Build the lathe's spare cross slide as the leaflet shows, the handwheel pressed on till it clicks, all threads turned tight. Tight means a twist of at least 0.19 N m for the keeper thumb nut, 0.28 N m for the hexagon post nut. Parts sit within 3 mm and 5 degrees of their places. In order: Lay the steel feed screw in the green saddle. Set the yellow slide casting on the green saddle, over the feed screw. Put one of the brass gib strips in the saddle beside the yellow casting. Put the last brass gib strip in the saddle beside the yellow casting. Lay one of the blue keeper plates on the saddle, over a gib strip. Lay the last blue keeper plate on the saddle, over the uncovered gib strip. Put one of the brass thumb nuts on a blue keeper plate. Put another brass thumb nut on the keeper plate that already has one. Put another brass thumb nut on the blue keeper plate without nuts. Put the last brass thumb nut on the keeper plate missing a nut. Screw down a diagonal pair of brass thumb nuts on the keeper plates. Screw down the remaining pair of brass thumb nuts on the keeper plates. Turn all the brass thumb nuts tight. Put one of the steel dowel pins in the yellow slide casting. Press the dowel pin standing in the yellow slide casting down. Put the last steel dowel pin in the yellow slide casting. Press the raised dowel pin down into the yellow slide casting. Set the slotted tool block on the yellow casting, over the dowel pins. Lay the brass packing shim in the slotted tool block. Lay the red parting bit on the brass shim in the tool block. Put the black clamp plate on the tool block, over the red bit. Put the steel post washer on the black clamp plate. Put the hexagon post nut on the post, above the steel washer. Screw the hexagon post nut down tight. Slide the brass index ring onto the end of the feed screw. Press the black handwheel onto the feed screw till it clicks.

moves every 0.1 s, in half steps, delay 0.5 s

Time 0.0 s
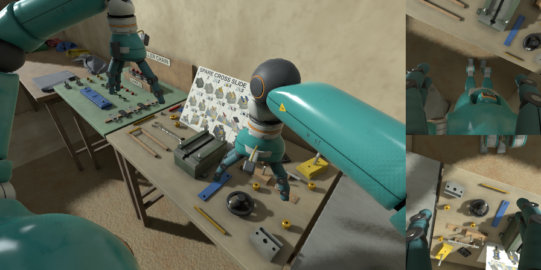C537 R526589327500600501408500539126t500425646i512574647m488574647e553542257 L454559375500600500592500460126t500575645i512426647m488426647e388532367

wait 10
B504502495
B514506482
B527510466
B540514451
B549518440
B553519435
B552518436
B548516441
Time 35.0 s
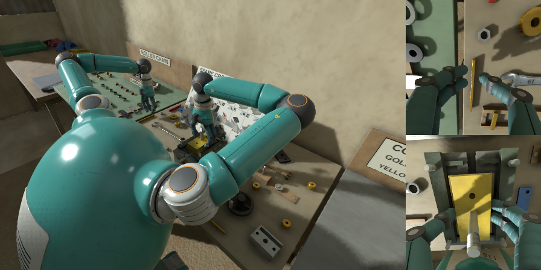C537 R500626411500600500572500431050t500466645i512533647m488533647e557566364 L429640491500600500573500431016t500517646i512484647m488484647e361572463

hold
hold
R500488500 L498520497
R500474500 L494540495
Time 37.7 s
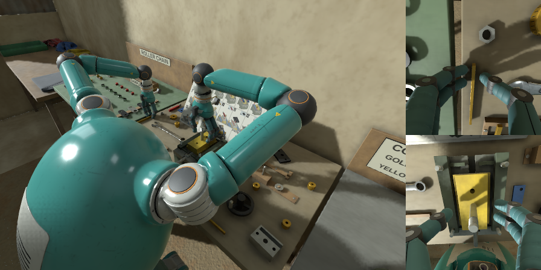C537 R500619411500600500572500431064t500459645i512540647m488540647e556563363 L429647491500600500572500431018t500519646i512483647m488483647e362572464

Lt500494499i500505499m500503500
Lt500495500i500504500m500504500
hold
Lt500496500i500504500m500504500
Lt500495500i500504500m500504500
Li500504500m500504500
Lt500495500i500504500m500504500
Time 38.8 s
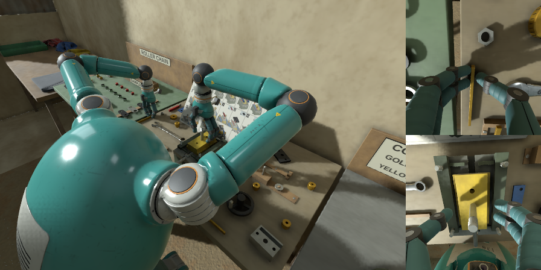C537 R500619411500600500572500431064t500459645i512540647m488540647e556563363 L430648491501600500572500431005t500512645i512489646m488489646e362572464

Lt500479489i500514493m500514493
R506500501 L499496498
R533498508 L507470493
R568494515 L520442480503500498500t500481490m500515493
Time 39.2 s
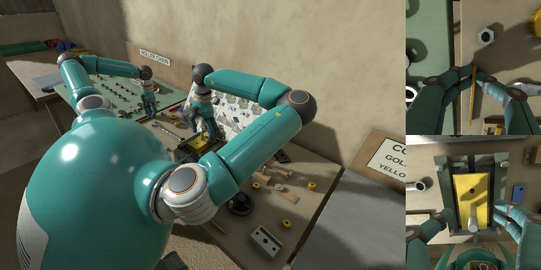C537 R500619411500600500572500431064t500459645i512540647m488540647e556563363 L429648491501600500572500431002t500511646i512492647m488492647e362572464

R598494506 L545438453505500496500i500514493
R614496487 L569444428508500497500
R610496457e540508409 L581452417509498496500
R596496431e537504391 L581454414508498494500
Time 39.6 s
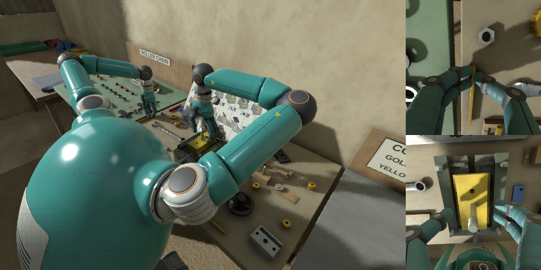C537 R500619411500600500572500431064t500459645i512540647m488540647e557563363 L429648491500600500572500431000t500508645i512492646m488492646e362572464

R570498422e527502397 L580456413506498495500e573468529
R544498431 L579456415506498495500e588460526
R522500459 L581456414508500494500e598458520
L579460415508498494500e607456511
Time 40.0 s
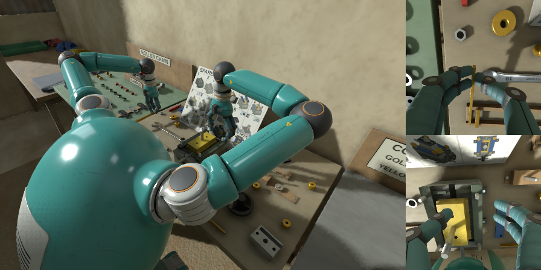C537 R520618412500600500572500430064t500459645i512540647m488540647e564566352 L439635481502600504572501431000t500508645i512492646m488492646e365571465

L579458415508498494500e614452501
R498498501 L581456417508498494500e615448488
L581458414508498494500e618450476
L581460414508498494500e616452463
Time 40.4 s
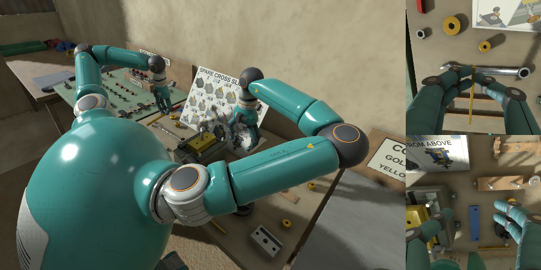C537 R537617397500600500572500431064t500459645i512540647m488540647e570566331 L457625463506599511573503432000t500508645i512492646m488492646e381564471

L581466414508500494500e614456452
L577480419508500494500e606464445
L555516443
L528546470502500496500
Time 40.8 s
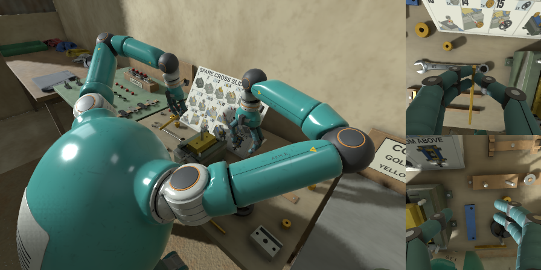C537 R537617395500600500572500431064t500459645i512540647m488540647e570566329 L473617447510598518574505433000t500508645i512492646m488492646e406553472

L509538489
hold
L500500500
hold
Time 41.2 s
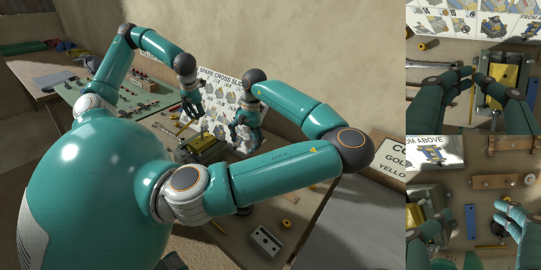C537 R537617395500600500572500431064t500459645i512540647m488540647e570566329 L494609426514596525575506434000t500508645i512492646m488492646e432543462

hold
hold
L500506503498496504500
L500512503496494508500
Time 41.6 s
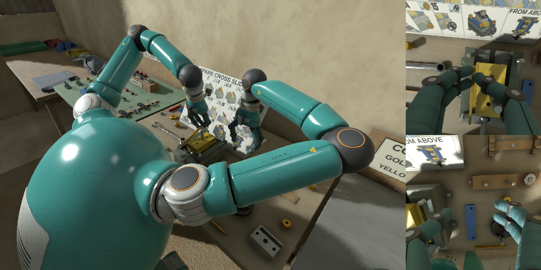C537 R537617395500600500572500431064t500459645i512540647m488540647e570567329 L497615422515595526575506434000t500508645i512492646m488492646e439545460

L501514502497496507500
L501512502
L500510500
L500506500500502500500
L500502500500504500500
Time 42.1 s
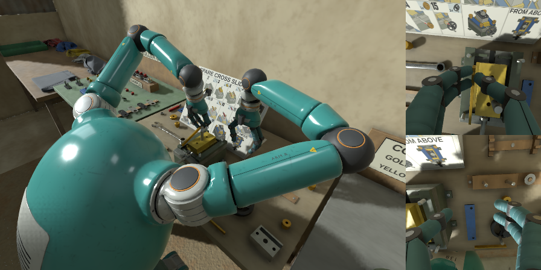C537 R537617395500600500572500430064t500459645i512540647m488540647e570567329 L497616422514596526576506435000t500508645i512492646m488492646e440545460

L500500500500506500500
L500500500500508500500
L500500503500506500500
L504500505500504500500
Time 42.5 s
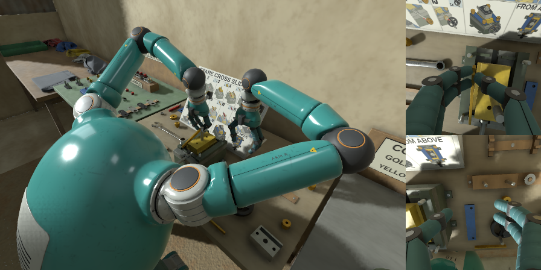C537 R537617395500600500572500430064t500459645i512540647m488540647e570567329 L498618422511596525577508437000t500508645i512492646m488492646e441547461

L506500505
L506500505
L505502506500498500500
L504504505
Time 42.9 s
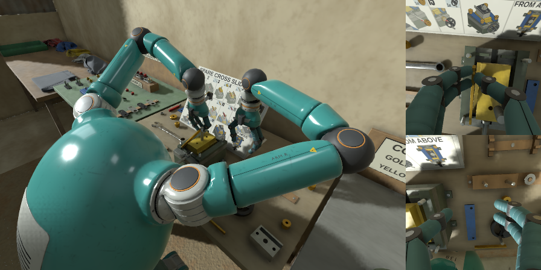C537 R537617395500600500572500430064t500459645i512540647m488540647e570567329 L498619422512596524574508433000t500508645i512492646m488492646e441547461

L501508502
L500508500
L500508500500498500500
hold
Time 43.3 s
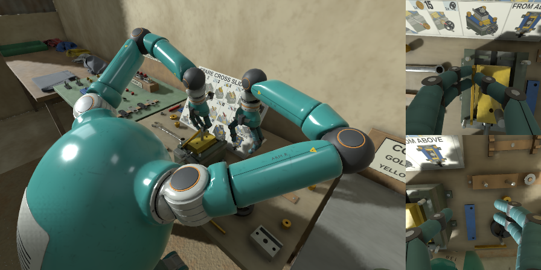C537 R537617395500600500572500430064t500459645i512540647m488540647e570567329 L498619423513596524573508432000t500508645i512492646m488492646e441548462

hold
hold
Lt500491496i500508497m500508497
Lt500501500i500501500m500501500
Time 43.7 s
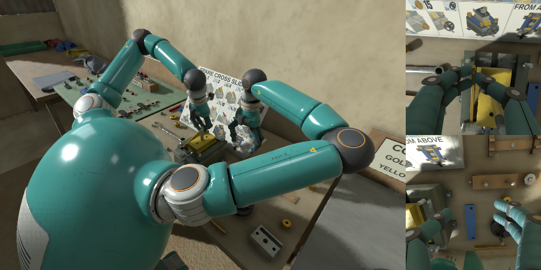C537 R537617395500600500572500430064t500459645i512540647m488540647e570567329 L499620424512596524574508433000t500508645i512492646m488492646e441549462

Lt500501500i500499500m500499500
Lt500502500i500497500m500497500
L500500500t500502499i500496499m500497499
Li500497500
Lt500502500m500498500
Lt500502501m500498501
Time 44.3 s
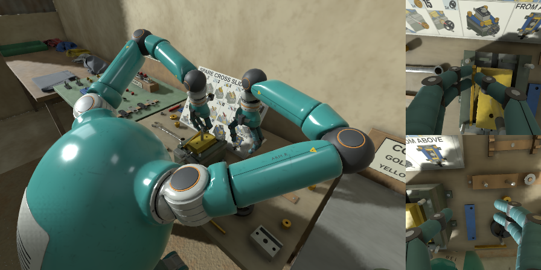C537 R537617395500600500572500430064t500459645i512540647m488540647e570567329 L499621424512596524574507433001t500510645i512491646m488491646e442549462

Lt500502501i500499501
Li500499500m500498500
Lt500501500i500499500m500499500
hold
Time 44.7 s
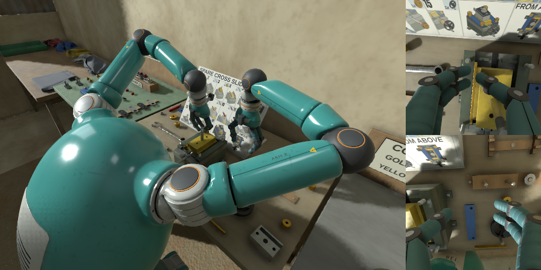C537 R537617395500600500572500430064t500459645i512540647m488540647e570567329 L499621424512596524574507433006t500512644i512488646m488489646e442549462

hold
R485500503500474500500t500508500i500492500m500492500 L486480518497500502500
R469500505501446502500t500512500i500488500m500488500 L468466538494500505500e442490522
R454498508501426502500t500512500i500488500m500488500 L447476563489500505500e411502537
R447498509500412500500t500512500i500488500m500487500 L433498581487502507500
R445500510500406500500t500512500i500488500m500487500 L425510591486502508500
R445498510500406500500t500502499i500498499m500497499e492502543 L425512591484500509500
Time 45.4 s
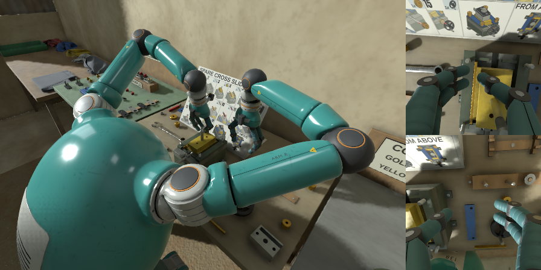C537 R537617395500600500572500430064t500459645i512540647m488540647e570567329 L499621424512596524574507433011t500515645i512486646m488486646e442549462

R445498510501404502500t500509498i500492498m500492498 L424514592484500509500
R445496510501408502500t500503500i500497500m500498500 L426514588486500508500
R451498508500420500500t500508498i500493499m500492498 L436512576487500507500
R463500507500438500500t500500501i500499501m500499501 L451508558492500506500e442514495
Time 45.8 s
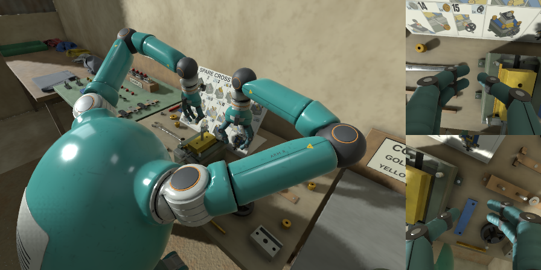C537 R530617396500600500595500468041t500470645i512529647m488529647e570568336 L490616434509598518574506433011t500515645i512486646m488486646e423551469

R482500503500464500500t500502500i500498500m500497500 L472504533495500504500
Rt500509497i500492498m500493498 L493502510
R500500500t500502500i500498500m500498500
Rt500508498i500493498m500493498
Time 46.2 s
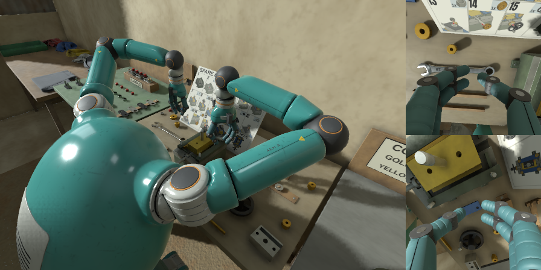C537 R517616399500600501592500540023t500480644i512520646m488520646e567569346 L473619454504600507573502432011t500515645i512486646m488486646e398560475

Rt500494503i500503502m500504502
Rm500504501 B493496500
B482490500
Ri500502500 B470483500
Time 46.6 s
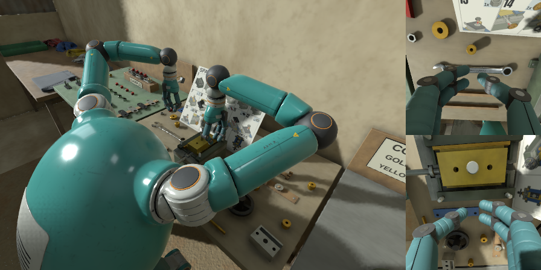C537 R511616400500600501570499571013t500485644i512516646m488515646e566570351 L463621464501600500573500432011t500515645i512486646m488486646e390562474

B460478500
L498496494 B453474499
B449471499
B449471500
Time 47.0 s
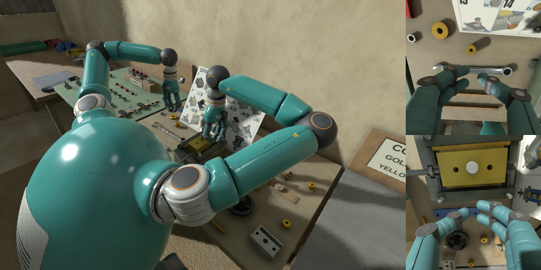C537 R511616399500600500570500571012t500485645i512514646m488514646e566571350 L464622464500600500573500432011t500515645i512486646m488486646e390562473

B452473500
B457476500
B466481500
B477487500
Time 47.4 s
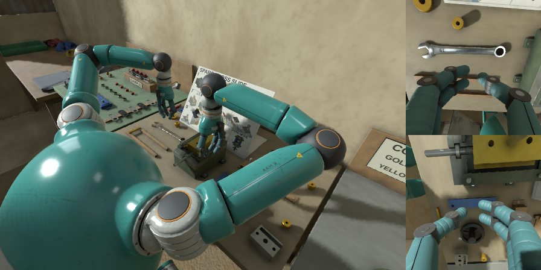C537 R506616381500600500570500571017t500482646i512516646m488516646e561571332 L459621445500600500573500432011t500515645i512486646m488486646e385562455

B489494500
hold
hold
hold
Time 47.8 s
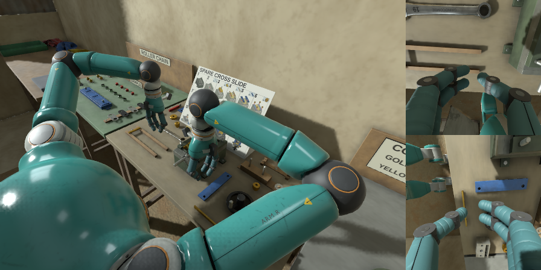C537 R500616356500600501570499571017t500482646i512516646m488516646e555570307 L453621420500600501573500432011t500515645i512486646m488486646e379562430

hold
hold
hold
hold
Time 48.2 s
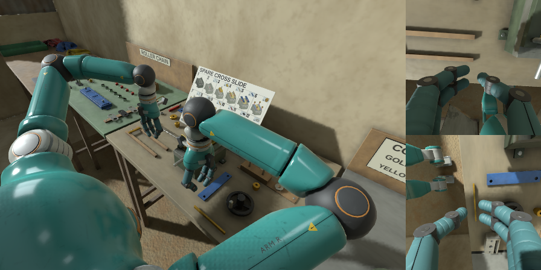C537 R498616349500600501570499571017t500482646i512516646m488516646e553570300 L451621413501600501573500432011t500515645i512486646m488486646e377562423

Lt500502501i500499501m500499501
Lt500512505i500488504m500488504
Lt500532506i500468505m500468505
Lt500549502i500455502m500455502
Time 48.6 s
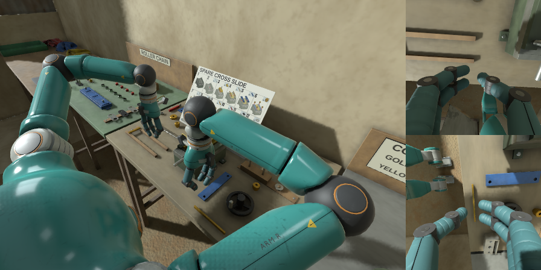C537 R498616349500600501570499571017t500482646i512516646m488516646e553570301 L451621414500600501573500432011t500515645i512486646m488486646e377562424

Lt500547496i500452496m500452496
Lt500531494
Lt500515495
hold
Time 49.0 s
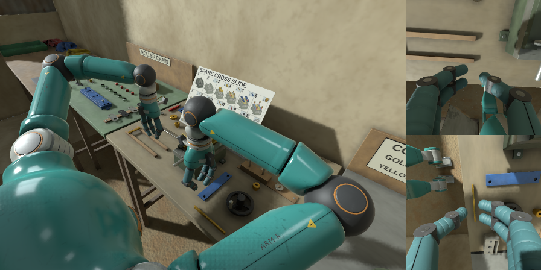C537 R498616349500600501570499571017t500482646i512516646m488516646e553570300 L451621414500600501573500432017t500518647i512484648m488484648e377562424

Lt500502499
R500508500
R500532500 Lm500499500
R500558500
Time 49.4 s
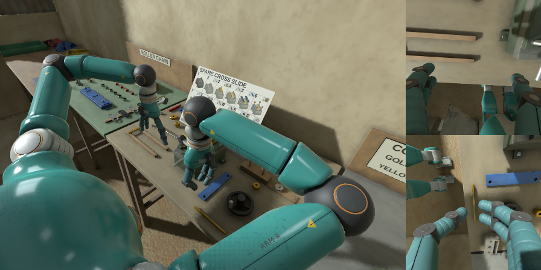C537 R498616349500600501570500571017t500482646i512516646m488516646e553570300 L451621414500600501573500432125t500572647i512430648m488430648e377562424

R498578501
R498586501
R500578500
R500558500e504528499
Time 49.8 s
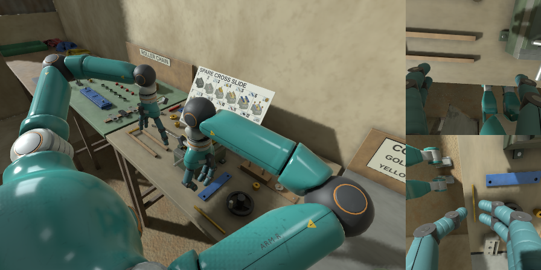C537 R498618349500600501571499571017t500482646i512516646m488516646e553571300 L451621414500600501573500432126t500575645i512427647m488427647e377562424

R497530500500498500500
hold
R500500500
hold
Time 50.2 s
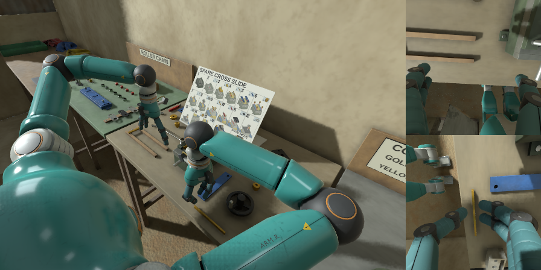C537 R498635350500600500570500571017t500482646i512516646m488516646e555580302 L451621414500600501573500432126t500575645i512427647m488426647e377562424

hold
R501518502
R501536502
R500540500
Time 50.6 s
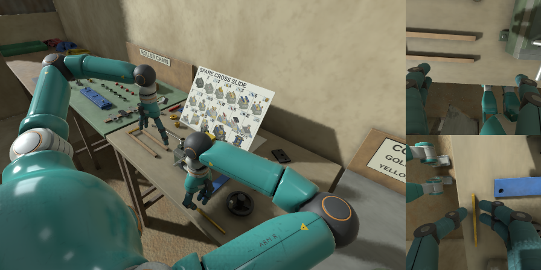C537 R498641350500600500570500572017t500482646i512516646m488516646e555584302 L451621414500600501573500432126t500575645i512427647m488426647e377562423

R500532500
R498518501
hold
hold
hold
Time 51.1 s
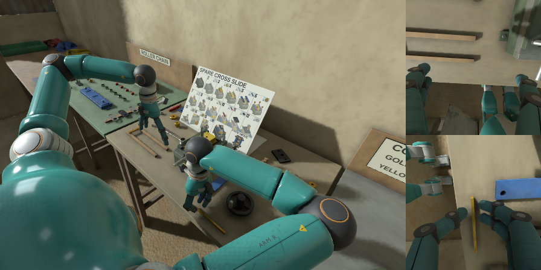C537 R498644350500600500570499572017t500482646i512516646m488516646e555587302 L451621414500600501573500432126t500575645i512427647m488426647e377562423

Rt500505500i500495500m500496500
hold
Rt500506500m500495500
Rt500506500i500495500m500495500
Rt500505500i500495500m500495500
Rt500506500i500495500m500495500
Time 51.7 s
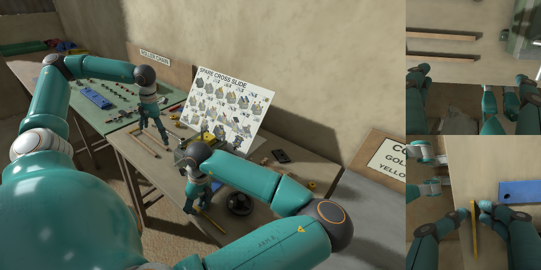C537 R498649350500600500570500572016t500483646i512516646m488516646e555589303 L451621414500600501573500432126t500575645i512427647m488426647e377562423

Rt500501500i500499500m500495500
Rt500506497i500496498m500497498
R503504500t500514493i500490495m500491495
Rt500521489i500485493m500486493
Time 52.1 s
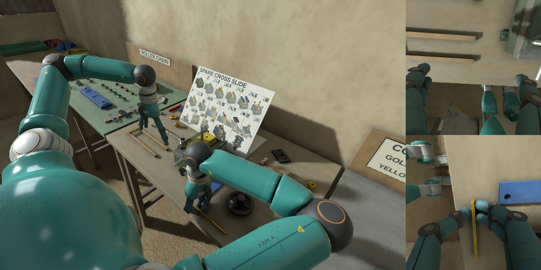C537 R497649350500600500570500572006t500488646i512511647m488511646e555589303 L451621414500600501573500432126t500575645i512427647m488426647e377562423

R503486508502506499500t500521488i500484492m500485492
R506456518503514498500m500485493
R510432542504532495500t500520489
R517424572506554491500
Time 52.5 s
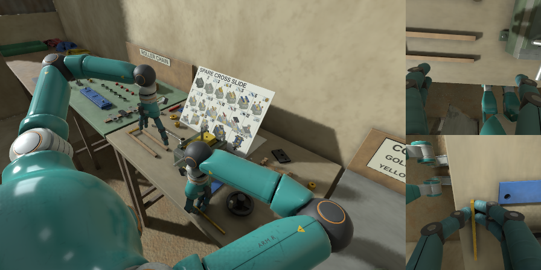C537 R497648350500600500570500572002t500489647i512509647m488509647e555589303 L451621414500600501573500432126t500575645i512427647m488426647e377562423

R521422591510570490500e470444544
R522422595513574491500e464444546
R524424594514574492500e461452548
R522426592515572494500e456452544
